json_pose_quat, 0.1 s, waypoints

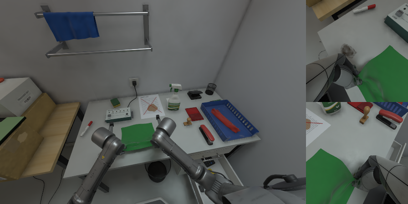R 473 -97 793, 10 64 -76, 6 -77 -63, 0, tips 18 45 134, 25 55 136, 6 51 135, -11 52 131. L 476 102 794, 9 -65 -76, -9 -76 64, 0, tips 17 -45 135, 28 -55 136, 6 -55 136, -11 -51 131. Base. Head -11 43. Camera 135 -17 1476, 72 -15 -68, -20 -98 0
{"right": {"position": [0.473, -0.097, 0.793], "rotation": [0.338, -0.939, -0.011, -0.059], "gripper": 0.000, "thumb": [0.018, 0.045, 0.134], "index": [0.025, 0.055, 0.136], "middle": [0.006, 0.051, 0.135], "ring": [-0.011, 0.052, 0.131]}, "left": {"position": [0.476, 0.102, 0.794], "rotation": [0.343, 0.937, -0.026, 0.057], "gripper": 0.000, "thumb": [0.017, -0.045, 0.135], "index": [0.028, -0.055, 0.136], "middle": [0.006, -0.055, 0.136], "ring": [-0.011, -0.051, 0.131]}, "base": [0.000, 0.000, 0.000], "head": [-0.200, 0.749]}

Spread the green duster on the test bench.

{"right": {"position": [0.463, -0.097, 0.792], "rotation": [0.341, -0.938, -0.008, -0.052], "thumb": [0.021, 0.075, 0.120], "index": [0.020, 0.036, 0.128], "middle": [0.006, 0.042, 0.130]}, "left": {"position": [0.466, 0.102, 0.792], "rotation": [0.343, 0.938, -0.023, 0.048], "thumb": [0.021, -0.077, 0.119], "index": [0.020, -0.036, 0.128], "middle": [0.006, -0.045, 0.130], "ring": [-0.011, -0.052, 0.131]}, "base": [0.000, 0.000, 0.001], "head": [-0.210, 0.746]}
